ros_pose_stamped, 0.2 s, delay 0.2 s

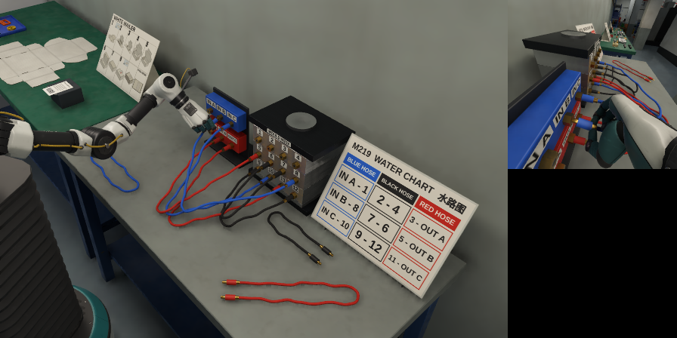R 587 -552 1002, 42 -28 -86, -55 -84 0, 0, tips 15 36 106, 19 55 108, 7 45 63, -10 43 56, -22 42 51. Base. Camera -730 -1202 2010, 72 27 -64, 35 -94 1
pose: {position: {x: 0.5869, y: -0.5518, z: 1.0017}, orientation: {x: 0.925, y: -0.276, z: 0.249, w: 0.074}}
gripper: {position: 0.0000}
thumb: {thumb_x: 0.0154, thumb_y: 0.0360, thumb_z: 0.1058}
index: {index_x: 0.0187, index_y: 0.0554, index_z: 0.1076}
middle: {middle_x: 0.0066, middle_y: 0.0446, middle_z: 0.0630}
ring: {ring_x: -0.0100, ring_y: 0.0434, ring_z: 0.0557}
little: {little_x: -0.0218, little_y: 0.0417, little_z: 0.0509}
base: {forward: 0.0000, left: 0.0000, turn_left: 0.000}

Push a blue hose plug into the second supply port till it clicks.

pose: {position: {x: 0.5909, y: -0.5524, z: 1.0134}, orientation: {x: 0.925, y: -0.275, z: 0.251, w: 0.074}}
gripper: {position: 0.0003}
thumb: {thumb_x: 0.0202, thumb_y: 0.0543, thumb_z: 0.0949}
index: {index_x: 0.0227, index_y: 0.0382, index_z: 0.0965}
middle: {middle_x: 0.0066, middle_y: 0.0444, middle_z: 0.0629}
ring: {ring_x: -0.0102, ring_y: 0.0437, ring_z: 0.0555}
little: {little_x: -0.0211, little_y: 0.0408, little_z: 0.0517}
base: {forward: 0.0002, left: -0.0002, turn_left: 0.000}
